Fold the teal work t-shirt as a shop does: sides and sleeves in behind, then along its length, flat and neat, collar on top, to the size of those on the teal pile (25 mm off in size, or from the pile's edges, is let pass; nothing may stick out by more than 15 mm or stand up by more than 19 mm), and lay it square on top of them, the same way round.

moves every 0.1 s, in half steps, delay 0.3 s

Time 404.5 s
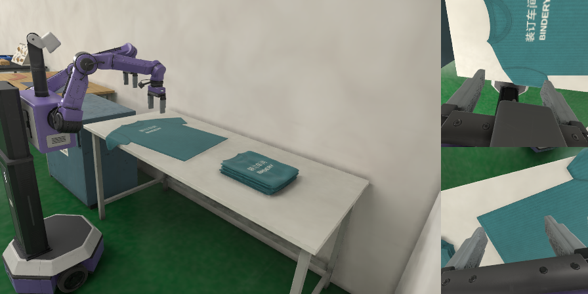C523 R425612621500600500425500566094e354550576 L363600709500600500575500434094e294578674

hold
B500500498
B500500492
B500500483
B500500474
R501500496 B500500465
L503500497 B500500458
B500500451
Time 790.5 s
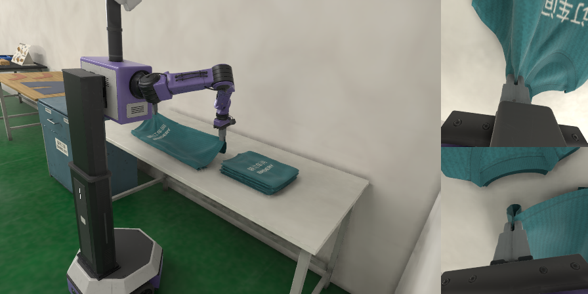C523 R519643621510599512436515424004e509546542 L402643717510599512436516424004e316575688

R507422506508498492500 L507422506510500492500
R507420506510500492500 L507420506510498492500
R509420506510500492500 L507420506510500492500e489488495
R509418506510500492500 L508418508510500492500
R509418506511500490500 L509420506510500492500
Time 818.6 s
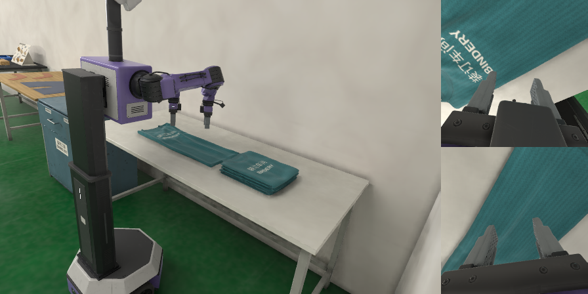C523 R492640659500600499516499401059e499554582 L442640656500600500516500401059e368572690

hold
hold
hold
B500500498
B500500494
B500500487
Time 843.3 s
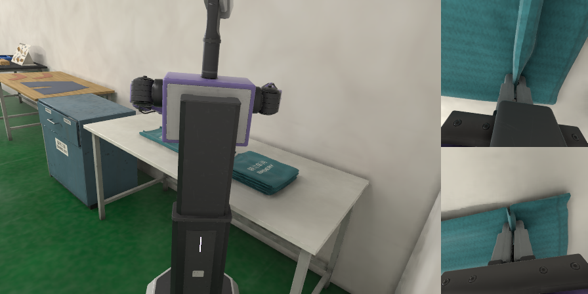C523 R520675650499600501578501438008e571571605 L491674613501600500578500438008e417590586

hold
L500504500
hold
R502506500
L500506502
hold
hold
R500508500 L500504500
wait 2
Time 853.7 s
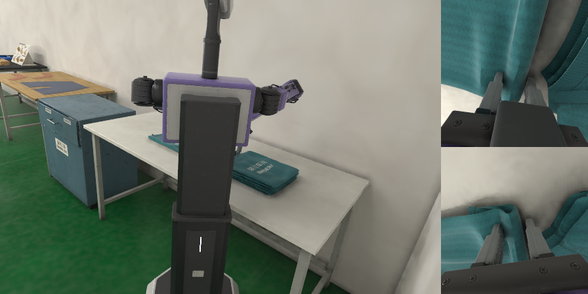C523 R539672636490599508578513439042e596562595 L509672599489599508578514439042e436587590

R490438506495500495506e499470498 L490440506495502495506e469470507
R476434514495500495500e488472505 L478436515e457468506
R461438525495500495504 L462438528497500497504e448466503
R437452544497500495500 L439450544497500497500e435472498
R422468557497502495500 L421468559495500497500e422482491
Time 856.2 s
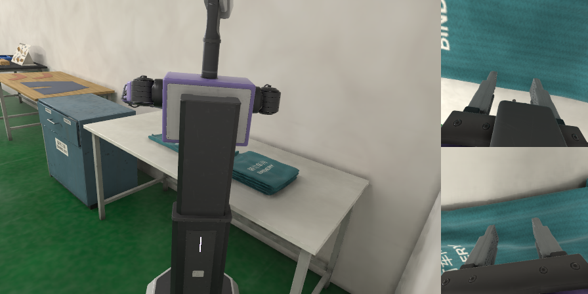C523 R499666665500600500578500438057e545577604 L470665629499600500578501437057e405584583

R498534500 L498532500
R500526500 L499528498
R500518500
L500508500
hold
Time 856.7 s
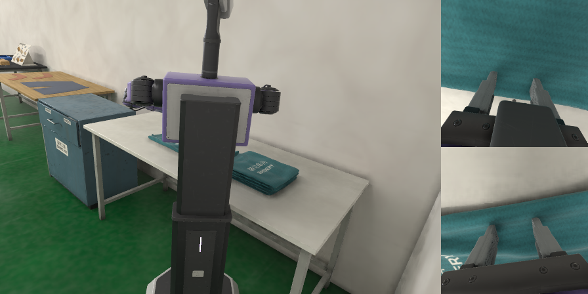C523 R499673665500600500578500437057e541583601 L469672629499600500578500437057e406588583

R500504500500500500503
R500504500500500500503
R500502498498500500503
R500502498498500500497
hold
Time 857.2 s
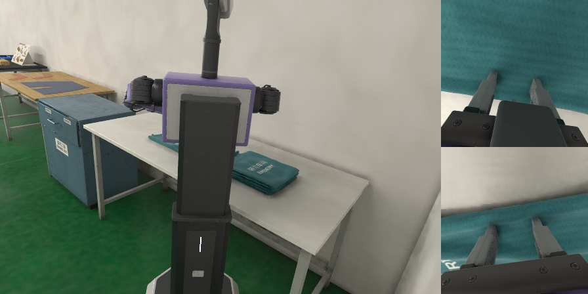C523 R499674665500600500578500437059e540584601 L469674629499600500578501437057e406588583

hold
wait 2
R500504500 L500502500
R500506500500500500503 L500506500
R500508500 L500508500
R500510500 L500508500
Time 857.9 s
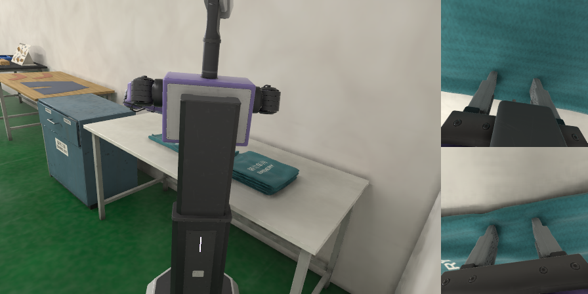C523 R499674665500600499578500437056e540585601 L469674629499600500578501437057e406588583

L500508500
hold
hold
R502508500500500500490 L500506500500500500493
R502508500500500500490 L500508500
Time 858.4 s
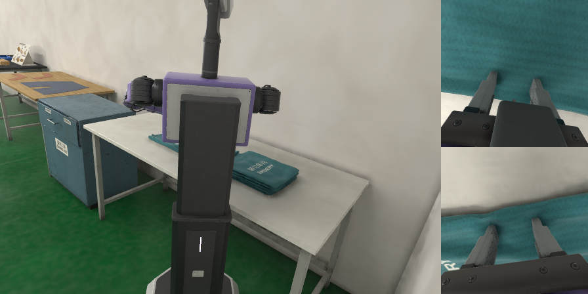C523 R499675665500600500578500437057e538586600 L469675629500600500578501437057e407588583

hold
R500508500500500500504
R500508500500500500497 L500506502500500500495
hold
R502510500
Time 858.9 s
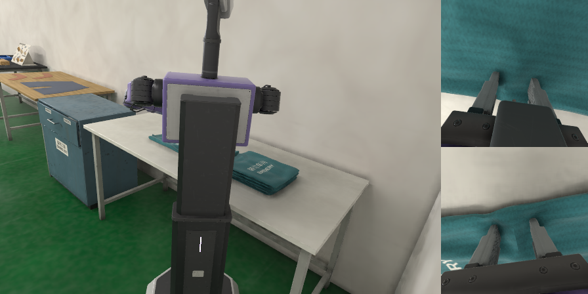C523 R499675665500600500578500437053e539585600 L469675629500600501578501437050e407589583

L498508501
R502508500498500500492 L498508501500500502493
hold
R500510500498500500494 L500506502498500501494
hold
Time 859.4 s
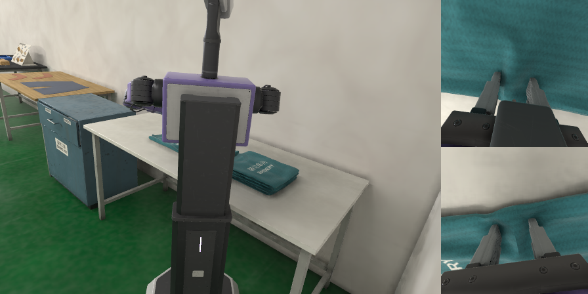C523 R499675665500600500578500437039e539585600 L469675629500600501578500437039e407589583

R500508500500500500494 L500508502500500500494
hold
R500510500500500500493 L498508500500500500494
hold
R500510500500500500494 L498506500500500500493
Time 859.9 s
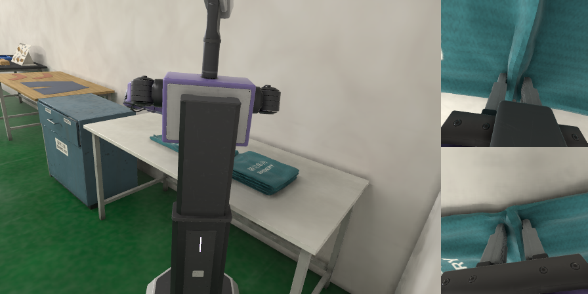C523 R499675665500600500578500437028e539586600 L469675629500600500578500437028e407588583

hold
R502508500498500500493 L498508501500500502494
hold
R502510499498500500496 L498508501500500502494
R502510499500500500500 L498508501500500500494
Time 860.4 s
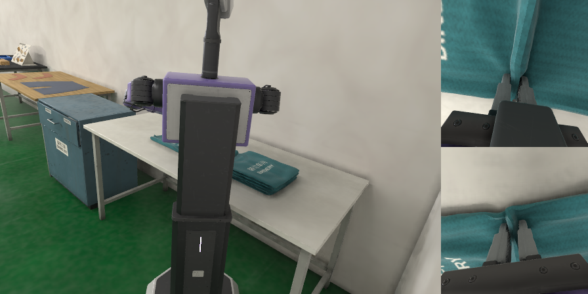C523 R499675665500600500578500437011e539585600 L470675628500600501578500437012e407588583

hold
hold
hold
L500506502
hold
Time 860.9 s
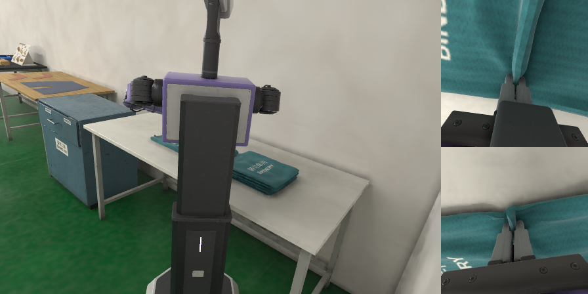C523 R499675665500600500578500437008e539585600 L469675629500600501578501438007e407588583

hold
hold
R502508500
hold
hold
R502510499
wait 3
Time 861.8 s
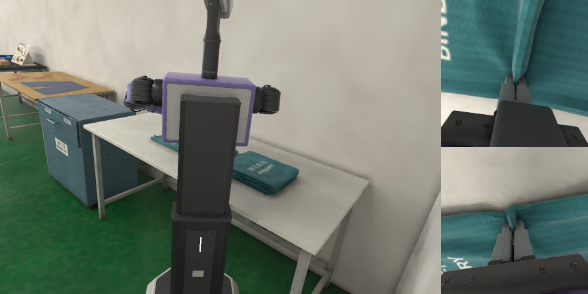C523 R499675665500600500578500437008e539585600 L469675629500600501578501438007e407588583

hold
R502508500 L500508502
hold
hold
R500510498 L498506500
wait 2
L500508502
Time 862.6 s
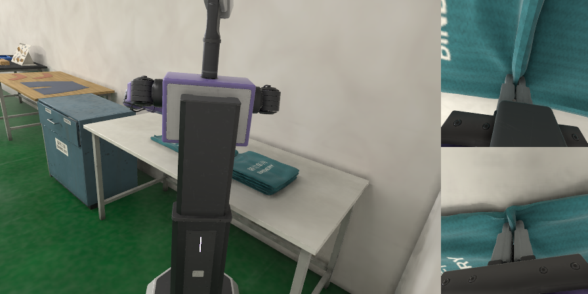C523 R499675665500600500578500437008e539585600 L469675629500600501578501438007e407588583

hold
hold
R502508500
hold
R502510499
hold
L500506502
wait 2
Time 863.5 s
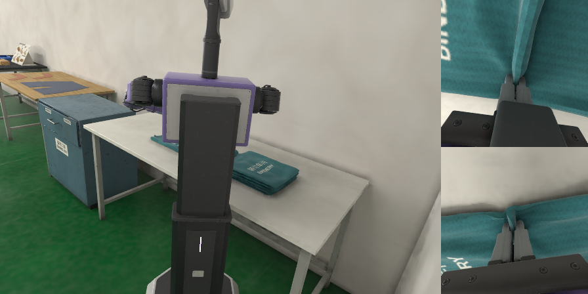C523 R499675665500600500578500437008e539585600 L469675629500600501578501438007e407588583

L498508500
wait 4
R502508500
hold
hold
R502510499
hold
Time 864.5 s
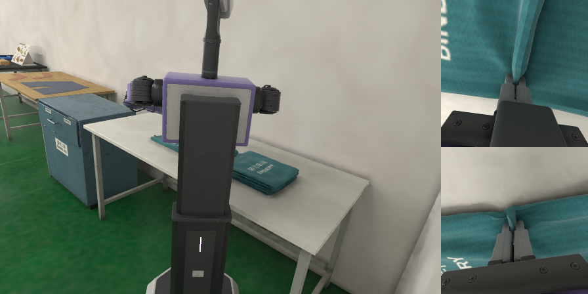C523 R499675665500600500578500437008e539585600 L469675629500600501578501438007e406588583

hold
hold
hold
R502508500
hold
hold
R500510498
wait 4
R502508500
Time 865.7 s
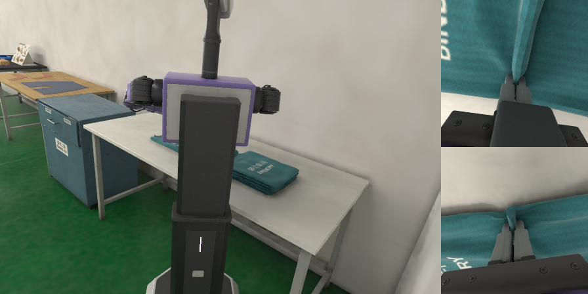C523 R499675665500600500578500437008e539585600 L469675629500600501578501438007e406588583

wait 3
R502502499 L500500500
R502494499500500502500 L500494500500500502500
R504486499501500502500 L502486500
R505480497 L502478499501502502500
R505474495503500503500 L505474495501502502500
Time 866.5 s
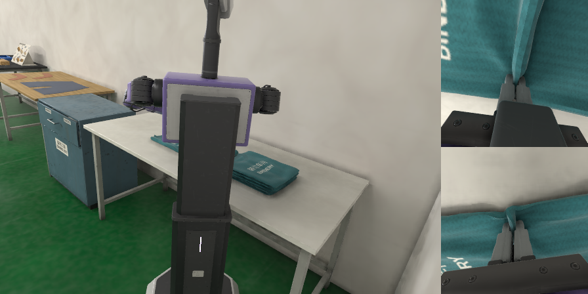C523 R499675665500600500578500437008e540584601 L469674629500600501578501438007e406588583

R506472493503500505500 L506472493501500502500
R510470494503500505500 L506472493501500504500
R512472493503500505500 L508472494
R513470491503500505500 L513472491501500504500e501488504
R515470489504500507500 L515468489503500503500e501490504
